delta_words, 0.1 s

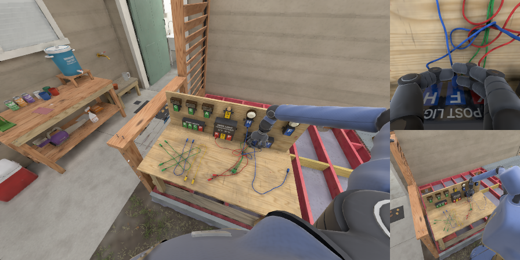R 467 846 631, 1 100 6, -91 -1 42, 0, tips 0 -14 159, 15 3 160, -15 14 160. Camera 912, 0 72 70, 100 0 0

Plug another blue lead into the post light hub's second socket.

R right 3 down 1 away 7 tipaway 0 close 1t500513492i500491494m500488495
